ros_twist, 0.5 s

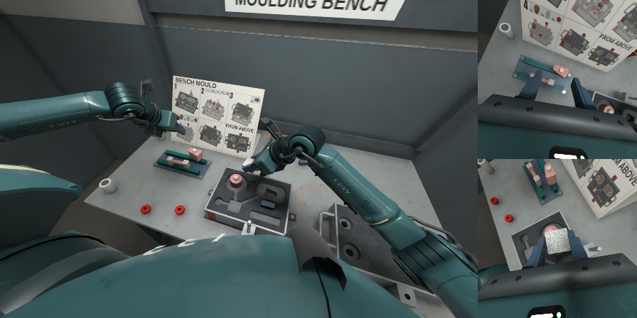R 447 105 172, 17 62 -77, 97 -25 1, 39. L 462 383 223, 57 8 -82, 15 -99 1, 56. Base. Camera 104 26 583, 63 22 -74, 33 -95 0

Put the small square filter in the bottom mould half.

right_twist: {linear: {x: -0.177, y: 0.036, z: -0.082}, angular: {x: -0.01, y: 0.00, z: 0.44}}
right_gripper: {position: 0.029}
left_twist: {linear: {x: 0.000, y: 0.000, z: 0.000}, angular: {x: 0.00, y: 0.00, z: 0.00}}
left_gripper: {position: 0.056}
cmd_vel: {linear: {x: 0.000, y: 0.000}, angular: {z: 0.000}}
